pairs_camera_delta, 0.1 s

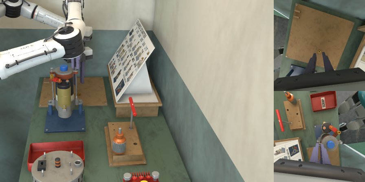R -253 -107 1431, -6 88 47, -99 -12 8, 9. L -284 -46 1685, -7 88 47, 82 -22 52, 26. Base. Camera 846, 7 -88 -47

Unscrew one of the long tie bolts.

R: rotation rx=+0.0 ry=+0.1 rz=+0.0 grip=+15 | L: position x=+0 y=+0 z=+0 rotation rx=+0.0 ry=-0.1 rz=+0.0 | base forward=+0 left=+0 turn_left=+0.0
